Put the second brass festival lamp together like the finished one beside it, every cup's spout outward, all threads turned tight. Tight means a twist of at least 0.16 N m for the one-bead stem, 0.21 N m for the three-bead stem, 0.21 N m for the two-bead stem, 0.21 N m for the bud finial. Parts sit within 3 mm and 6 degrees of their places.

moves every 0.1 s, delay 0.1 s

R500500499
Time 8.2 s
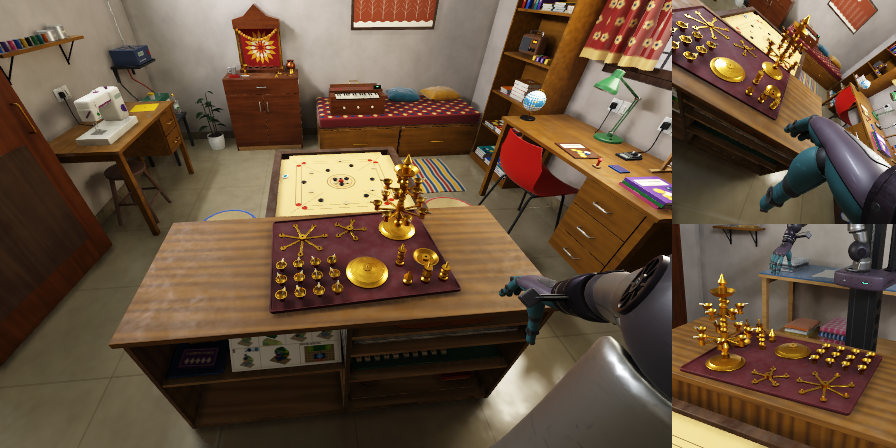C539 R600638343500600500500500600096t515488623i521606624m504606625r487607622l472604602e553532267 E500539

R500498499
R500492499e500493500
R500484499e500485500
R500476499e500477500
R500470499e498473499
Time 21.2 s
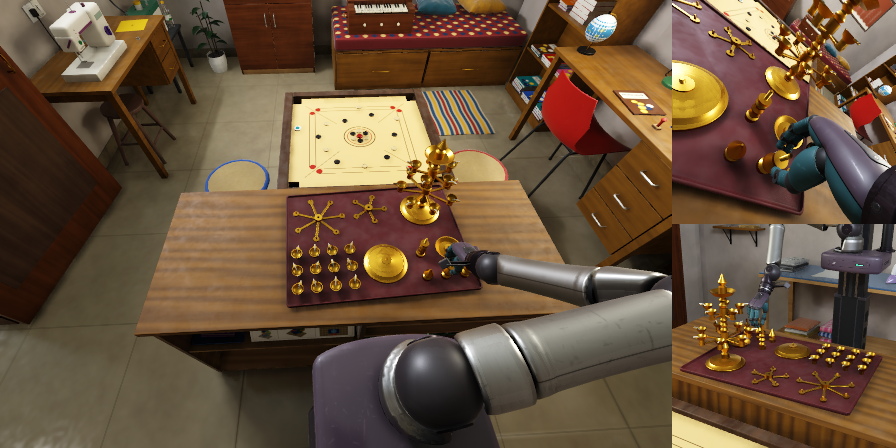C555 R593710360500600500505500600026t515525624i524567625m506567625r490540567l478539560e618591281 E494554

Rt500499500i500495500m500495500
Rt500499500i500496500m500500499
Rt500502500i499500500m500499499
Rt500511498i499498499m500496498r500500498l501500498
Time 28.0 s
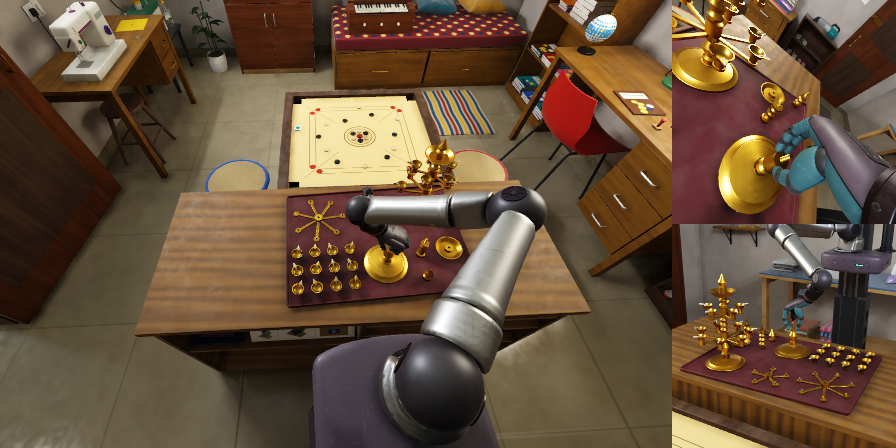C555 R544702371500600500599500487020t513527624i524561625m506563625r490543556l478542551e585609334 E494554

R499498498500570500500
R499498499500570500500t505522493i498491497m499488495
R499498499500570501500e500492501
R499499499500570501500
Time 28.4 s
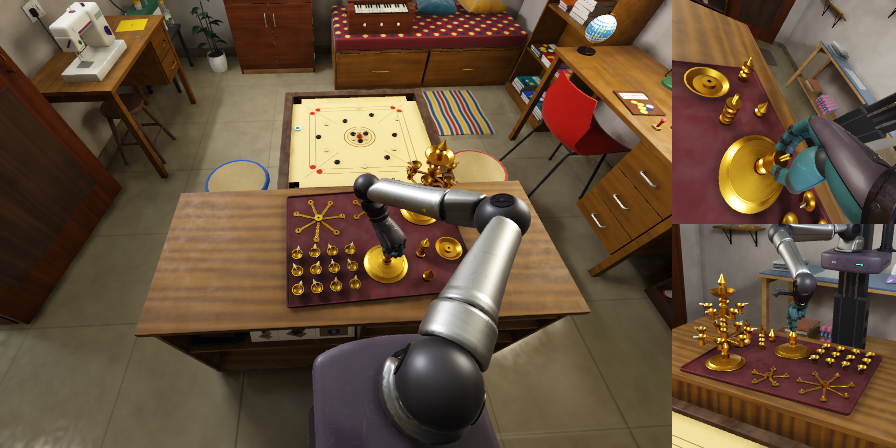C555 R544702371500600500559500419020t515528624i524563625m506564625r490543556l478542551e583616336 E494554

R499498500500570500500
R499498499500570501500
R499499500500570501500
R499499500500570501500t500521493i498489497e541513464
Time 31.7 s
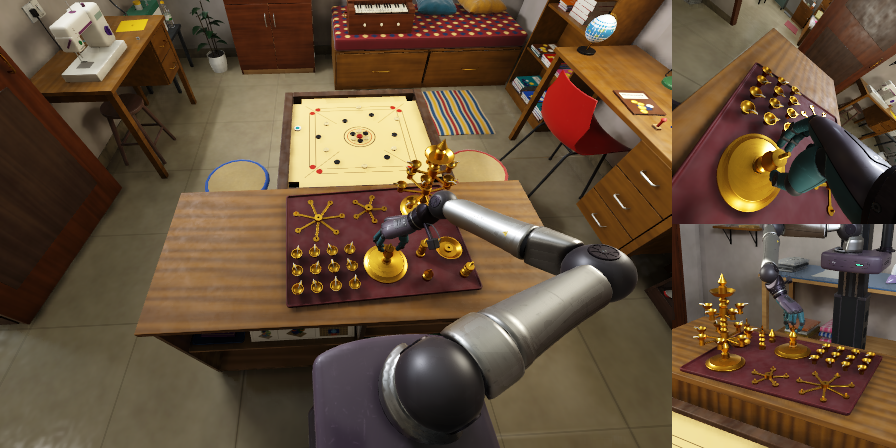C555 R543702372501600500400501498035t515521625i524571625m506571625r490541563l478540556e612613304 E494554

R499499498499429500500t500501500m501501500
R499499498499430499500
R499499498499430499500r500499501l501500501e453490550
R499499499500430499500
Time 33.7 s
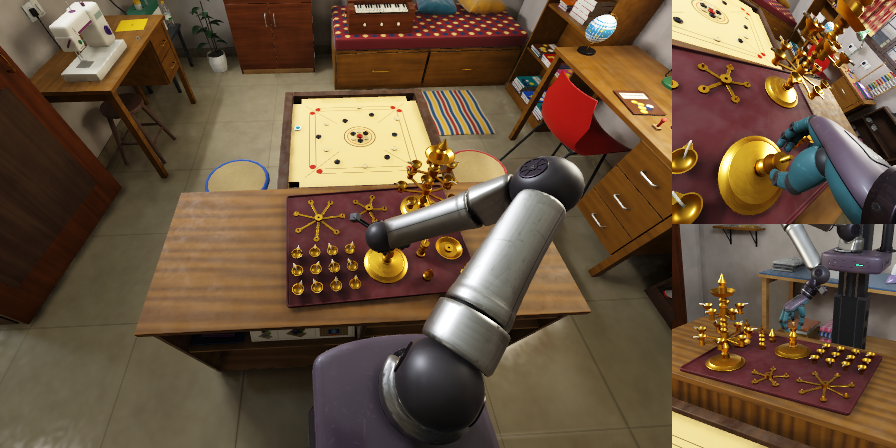C555 R543702372500600500558500581034t515522625i524571625m507572625r490540566l479539560e585586330 E494554

R500499498500431500500e529481463
R501499499500431500500
R501499499500431501500
R502499499500430501500t500512500i500490500m500489500
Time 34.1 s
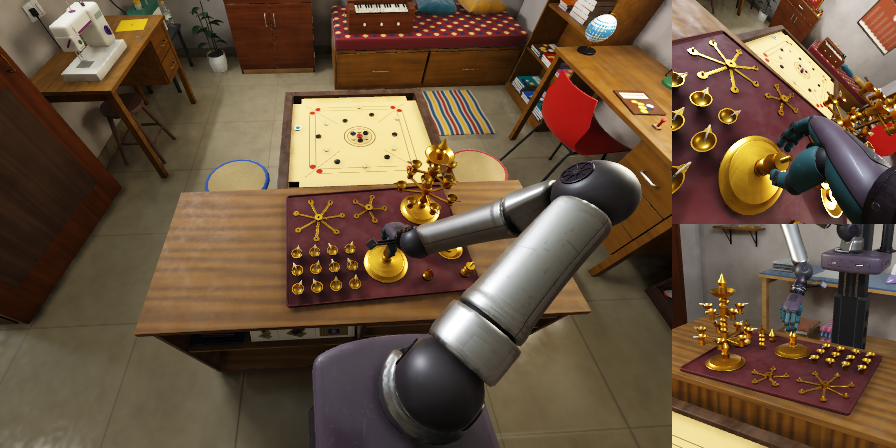C555 R543701372501600500481500598034t515522625i524571625m507572625r490540566l479539560e593578319 E494554

R502499498500430501500i500489500m500488500
R504499499500441501500t500503499i499501500m499500499
R504499501501463500500t499508497i499503499m499502498r500500499l500500499
R503500502500483501500t499515494i499499498m499497496r500500497l501500497
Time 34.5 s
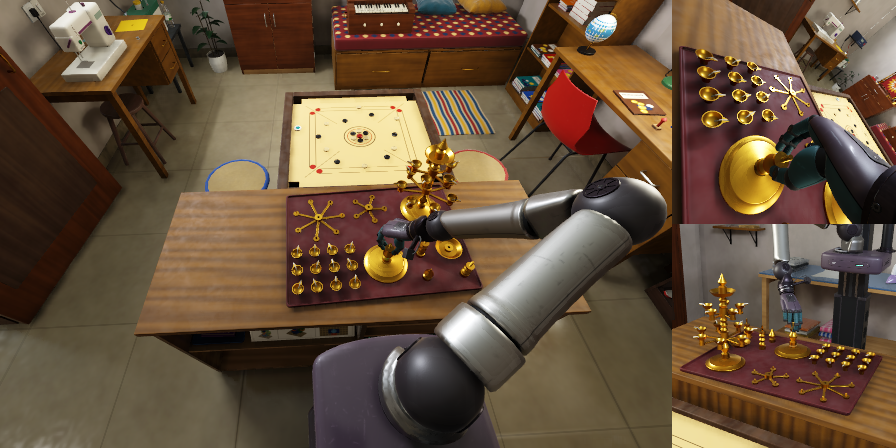C555 R543701371501600500419501558024t517527625i524565625m506566625r490540566l479539560e600581313 E494554

Rt500520493i499493498m500493497
Rr500500497l501501497
Rt500519494i499492498m500491497r500500497l501501497
R499498503501512500500r500500497
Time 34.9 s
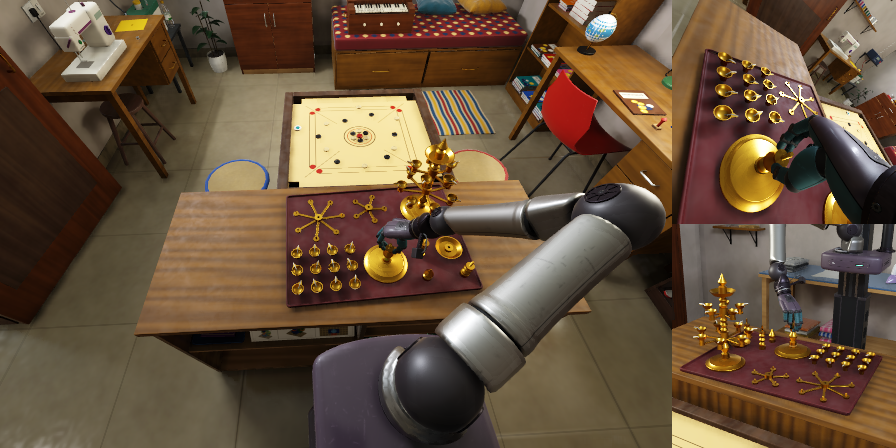C555 R543702370500600499414500550020t517530623i523565624m506566624r490540562l479540556e601583312 E494554

R498498503501533500500i499492498r500500497l500500498
R498498503501553500500r500500497l500500498
R499498503500566500500e482485513
R500498503500571500500t500521493m500492498r500501498l500501498
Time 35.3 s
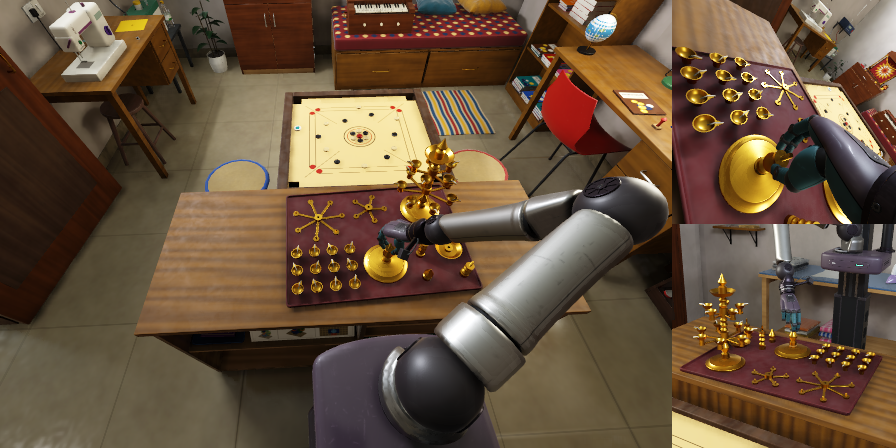C555 R543701371500600500438500578020t517529624i523563624m506565624r490540559l479540553e599580313 E494554

R501499502500573499500
R501499501500573499500e473511534
R501499501500572499500i500495498m500493497r499501499l500501499
R502499501500572499500e470524537
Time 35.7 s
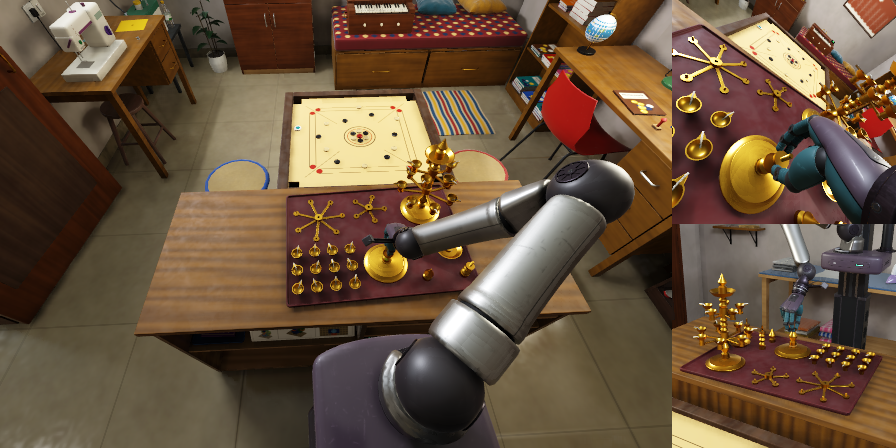C555 R543702371499600499515501599020t516528624i523563624m506564624r491541557l479541551e593579321 E494554

R502499500500572499500
R501499500500572498500t503522493i499496499r500502499e473532532
R501499500500572498500
R501499499500573499500
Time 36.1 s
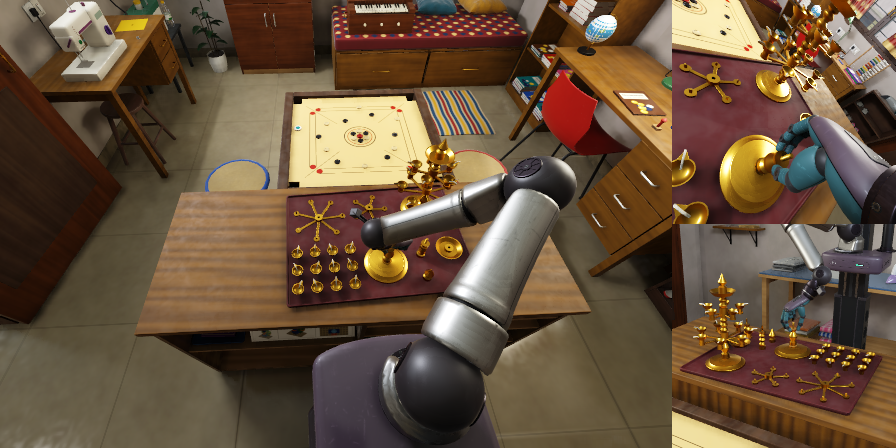C555 R543702371499600500582501557020t515529624i524563624m506565624r490543556l478542551e584587332 E494554

R501499499500573499500e485534517
R501499499499573500500
R501499499499572500500
R500499498499572500500
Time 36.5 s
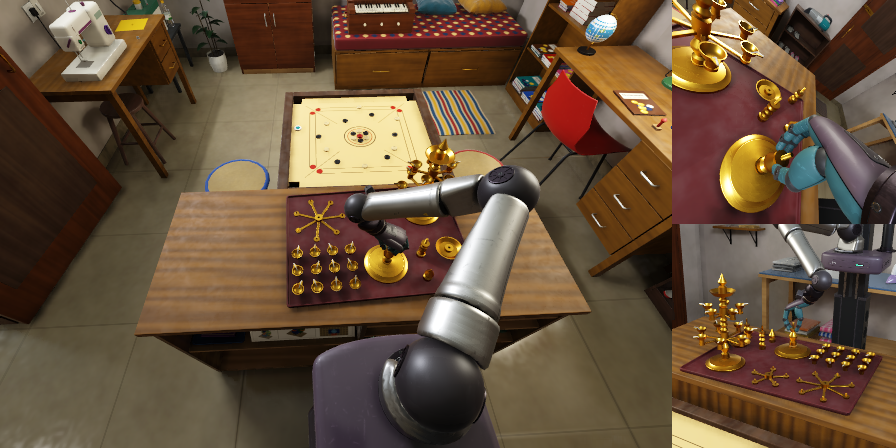C555 R544702371499600501598501479020t516530624i524564624m506566624r490543556l478542551e578598338 E494554

R500499498499572500500t504520493i499493498m499490496e505530500
R500499498499572500500
R500499498499572500500t503517494i499494498m500491497
R499499499500571500500t501516495
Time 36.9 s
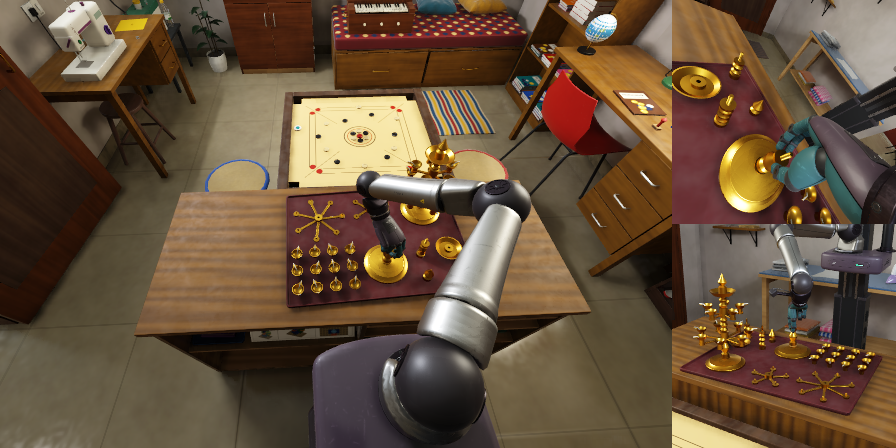C555 R544702371500600500550500413020t518530624i524565624m506566624r490543556l478542551e579608338 E494554

R499499499500571500500
R499499499500570501500m499492497
R499499499500570501500e541514466
R499499499500560501500
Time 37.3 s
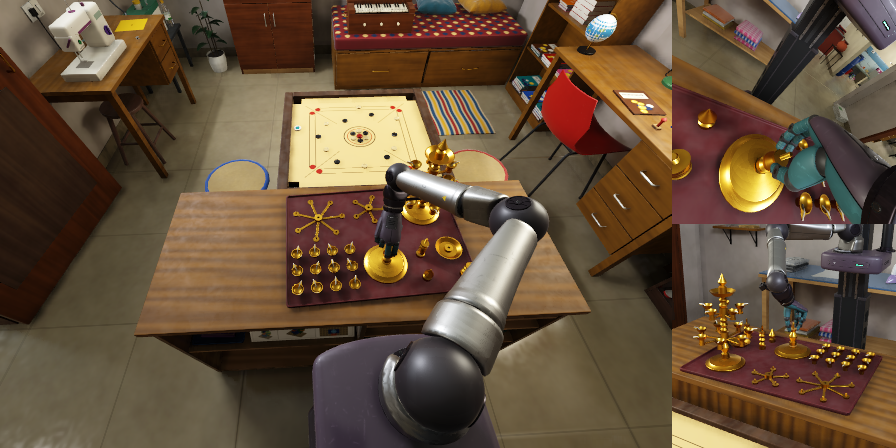C555 R544702371500600500470500404020t518530624i524565624m506566624r490543556l478542551e588613332 E494554

R499499499500539500500
Rt500517494m500492497
R498499500500505500500t500519494i498492498m500491497
Rt500519493
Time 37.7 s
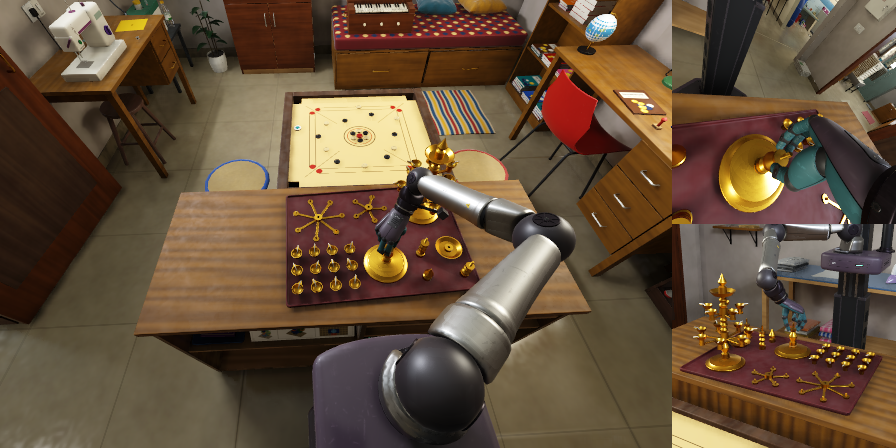C555 R543702371500600500432500426020t518530624i524565624m506565624r490543556l478542551e597615323 E494554

hold
R499499499500500500500
hold
hold
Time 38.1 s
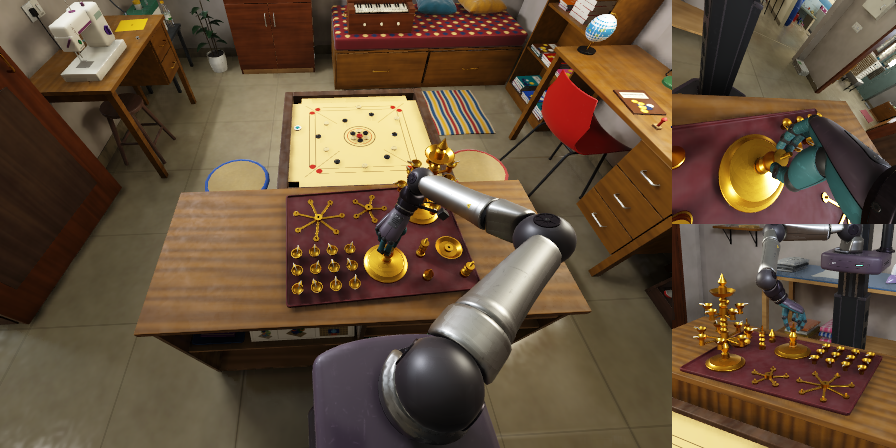C555 R544702371500600499432500427020t519531624i523565625m506565624r490543556l478542551e598615323 E494554

Rt498519494
Rt498517495i499492498m500492497
R499499499501500500500t499508498i500496499m500496499
R498499500501502500500t501500500i500501500m500501500
R498499500501501500500t500498500i500503500m500503500
R498499500500497500500t500496500i499505500m500504500
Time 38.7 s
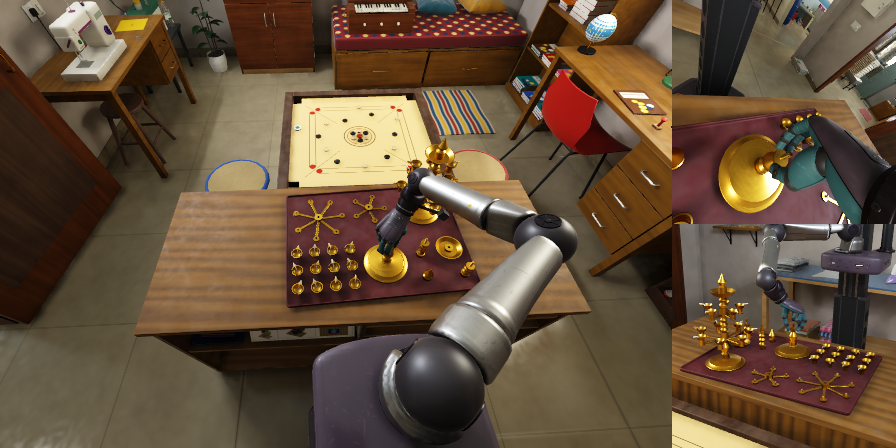C555 R544701371500600500431500428022t519529624i524566625m506566625r490543556l478542551e598615323 E494554

R499500499500480500500
R500500499500459500500i500501500
R500500499500443499500t498498500m500501500r500498502l500499502
R499499499500435499500t497498500i501500500r500499504l500499503
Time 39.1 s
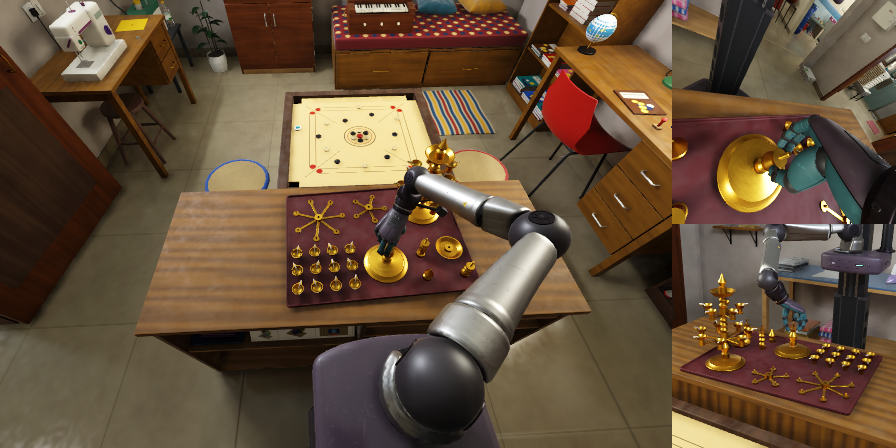C555 R543702371499600500445500417029t519525624i523570625m506570625r490543556l478542551e595615326 E494554

R500499499500432499500t497498500m500501500r500497504l501497504
R500498499500431500500t498498500i500501500r500499505l501499505
R500499499500430499500r500500504e475484516
R500498499500431499500t499499500r500500504l500500503
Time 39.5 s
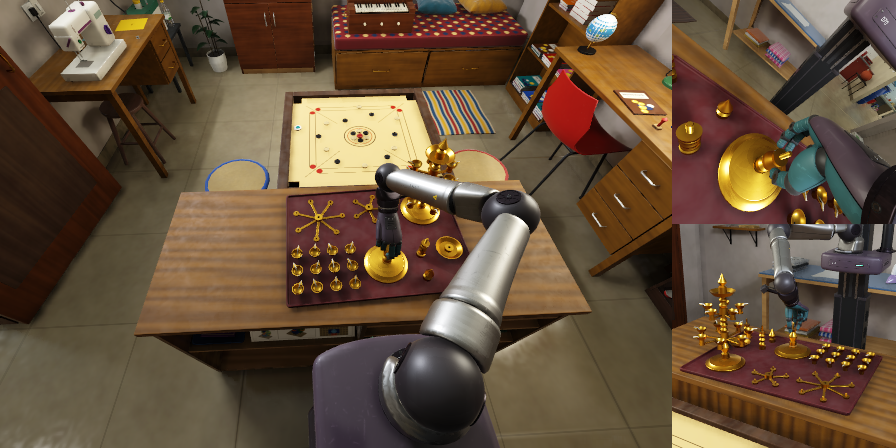C555 R543702371499600500518501402032t516523624i524570625m506571625r490540561l479539555e583611335 E494554

R500499499500431499500r500499503
R500499499500431499500r500500502l500500502
R500499499500431500500
R500499499500432500500r500500501e503473494
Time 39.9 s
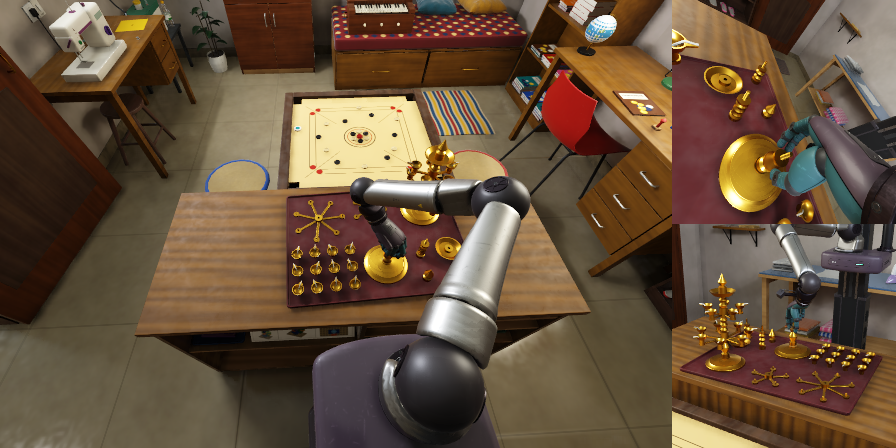C555 R543703371500600500583500445033t515523624i523571625m506571625r490540565l478539559e578605339 E494554

R500499499500432500500
R500499499500432499500
R500498499500432499500e517470482
R500499498500432500500
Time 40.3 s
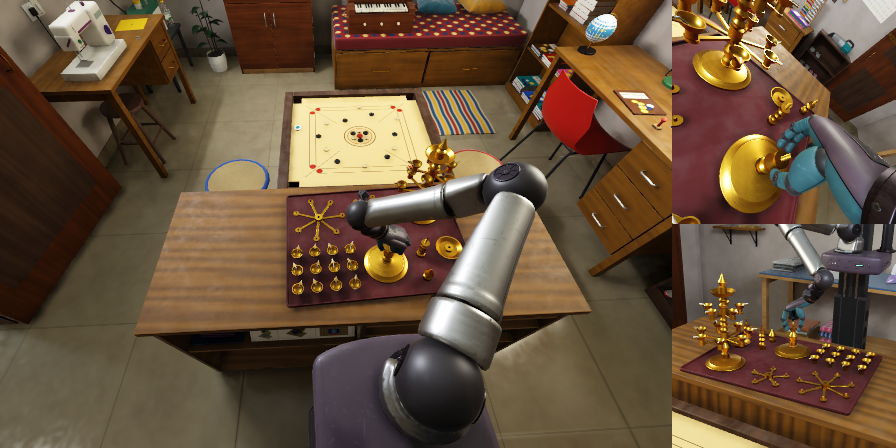C555 R544701371500600500598500521033t515522624i523571625m506571625r490540566l478539559e580594336 E494554

R500499498500432500500
R500499498501431500500e527472468
R499499499501431500500
R500499499500432501500e530481463
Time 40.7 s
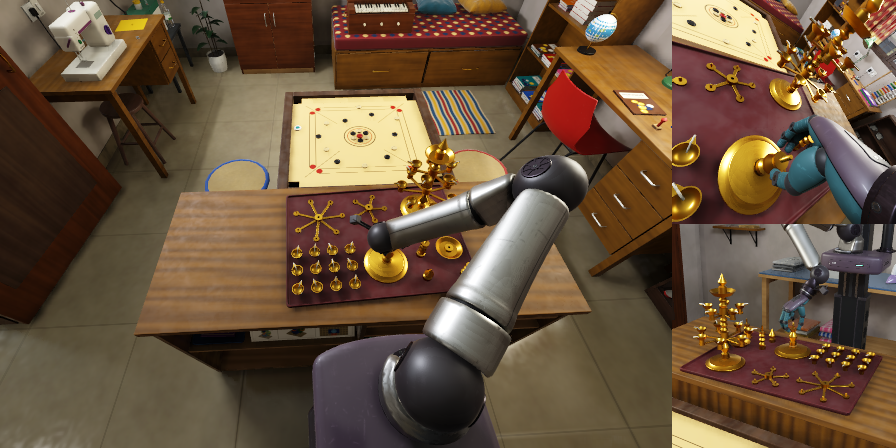C555 R543701372500600500553500585033t515522624i523571625m506571625r490540566l478539559e587584328 E494554

R500499499500432501500
R501500499500432501500t500502500m501499500
R502499499501431501500t500511500i500490500m501489500
R503500498500432500500t500508501i500490501
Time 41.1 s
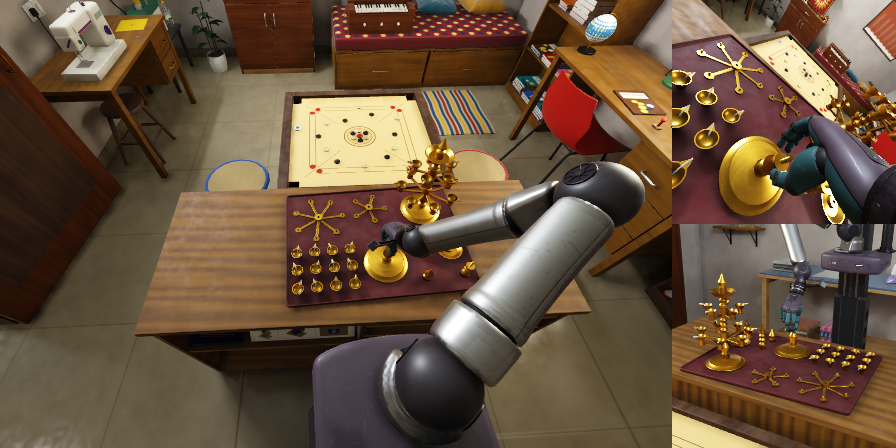C555 R542701372500600500476500597033t515523624i523571625m506571625r490540566l478539559e595578317 E494554

R504499499500448500500t499501500i500496501m500500501
R504500501500470500500t498507498i500503500m499502499r500500499l500500499
R503500501500488501500t499515495i499500498m499496497r500500497l500500497
Rt501517494i499496497m499493496l501500497
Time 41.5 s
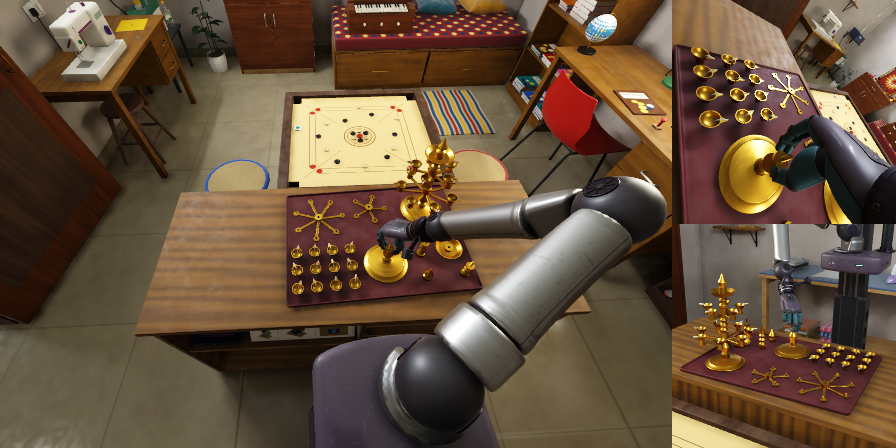C555 R543701371501600500423501563024t516526625i524564626m506566625r490540566l478539559e600581313 E494554

Rt500517494i499493497m500493497r500500497
R499498502501502500500t500517495i499492498m500492497r500500497l501501498
R499498502501517500500t500517495i499493498r500500497l501501498
R498498502501539500500t500519494i499491498m500490497r500500497l500500498
